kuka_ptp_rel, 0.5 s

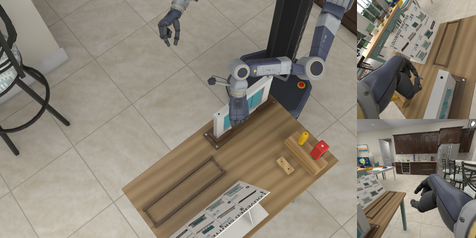R joints 95 35 -67 120 53 -51 31, 501 -322 362, 63 46 -63, 78 -45 44, 9, tips 15 30 124, 15 64 125, 6 43 75, -10 40 66, -22 39 60. L joints 1 71 -57 58 20 -94 68, 648 51 259, -3 2 -100, -88 -47 1, 0, tips 18 -35 106, 19 -54 108, 7 -44 66, -10 -42 59, -22 -40 54. Torso joints 611. Base. Camera 1286 308 1779, -32 -27 -91, -51 86 -8

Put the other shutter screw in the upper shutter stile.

R: PTP_REL {A1 -0.03, A2 -0.07, A3 -0.06, A4 0.06, A5 -0.16, A6 0.00, A7 0.05}
L: PTP_REL {A1 -6.20, A2 3.61, A3 -0.01, A4 -4.87, A5 3.54, A6 4.04, A7 -4.05}
L: GRIP(0.1)
